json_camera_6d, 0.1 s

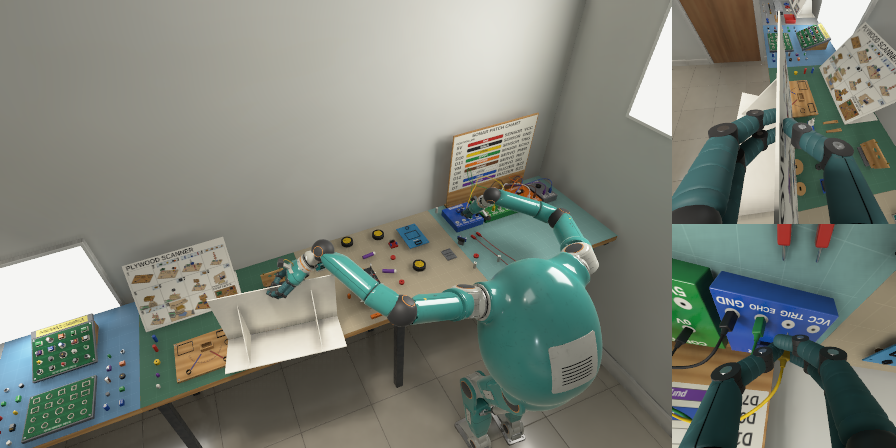R 640 -50 2107, -18 32 93, -80 50 -33, 0, tips 0 -9 145, 12 -3 142, -12 11 147. L -210 221 1433, -72 59 36, -16 -65 74, 0, tips 0 5 145, 12 -11 145, -12 -6 145. Base. Camera 2305, -8 -75 -66
{"right": {"position": [0.640, -0.050, 2.107], "rotation": [0.570, 0.804, -0.168, -0.802, 0.500, -0.326], "gripper": 0.000, "thumb": [0.000, -0.009, 0.145], "index": [0.012, -0.003, 0.142], "middle": [-0.012, 0.011, 0.147]}, "left": {"position": [-0.210, 0.221, 1.433], "rotation": [-0.670, -0.478, -0.568, -0.160, -0.654, 0.740], "gripper": 0.000, "thumb": [0.000, 0.005, 0.145], "index": [0.012, -0.011, 0.145], "middle": [-0.012, -0.006, 0.145]}, "base": [0.000, 0.000, 0.000]}

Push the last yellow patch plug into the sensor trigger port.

{"right": {"position": [0.640, -0.050, 2.107], "rotation": [0.571, 0.804, -0.168, -0.801, 0.501, -0.327], "gripper": 0.000, "thumb": [0.000, 0.002, 0.141], "index": [0.012, -0.003, 0.141], "middle": [-0.012, -0.008, 0.138]}, "left": {"position": [-0.210, 0.220, 1.432], "rotation": [-0.670, -0.479, -0.567, -0.160, -0.653, 0.740], "gripper": 0.000, "thumb": [0.000, -0.021, 0.128], "index": [0.012, 0.010, 0.134], "middle": [-0.012, 0.021, 0.128]}, "base": [0.000, 0.000, 0.000]}
